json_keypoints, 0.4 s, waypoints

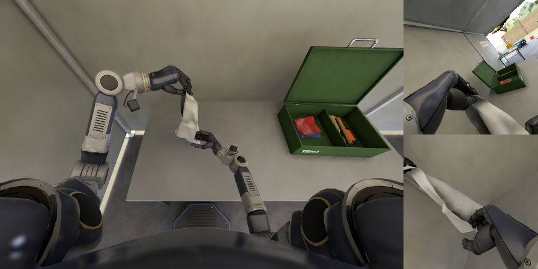R 441 38 232, 4 100 0, 100 -4 0, 34, tips 15 22 124, 21 72 125, 4 71 125, -12 72 121, -27 74 109. L 503 50 473, 24 -60 -76, -28 71 -65, 0, tips 15 -41 125, 25 -50 126, 4 -49 126, -12 -47 122, -28 -49 109. Base. Head 0 57. Camera 103 1 803, 54 0 -84, 0 -100 0
{"right": {"points": [436.7, -82.0, 232.0, 414.2, 38.9, 231.9, 468.6, 36.8, 231.8], "thumb": [15.0, 21.9, 124.1], "index": [21.2, 71.6, 125.0], "middle": [3.7, 71.2, 125.3], "ring": [-12.3, 72.3, 121.3], "little": [-27.2, 74.3, 109.4]}, "left": {"points": [474.7, 122.9, 564.1, 500.5, 57.5, 466.3, 506.1, 43.3, 479.3], "thumb": [15.3, -41.5, 124.8], "index": [24.9, -49.8, 125.6], "middle": [3.7, -48.7, 126.3], "ring": [-12.4, -47.4, 121.9], "little": [-27.8, -49.2, 109.4]}, "base": [0.0, 0.0, 0.000], "head": [0.000, 0.996]}

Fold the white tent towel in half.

{"right": {"points": [437.0, -75.7, 233.4, 417.3, 45.2, 233.3, 466.0, 43.3, 233.3], "thumb": [15.0, 24.1, 124.1], "index": [21.2, 70.6, 125.0], "middle": [3.7, 69.2, 125.3], "ring": [-12.3, 66.3, 121.3], "little": [-27.2, 68.3, 109.4]}, "left": {"points": [474.6, 122.5, 564.3, 500.4, 57.2, 466.4, 506.0, 43.1, 479.4], "thumb": [17.2, -64.1, 115.6], "index": [20.0, -36.9, 120.1], "middle": [4.1, -41.7, 122.5], "ring": [-12.4, -47.3, 121.9], "little": [-27.6, -49.3, 109.3]}, "base": [0.0, -0.1, 0.000], "head": [0.003, 0.994]}
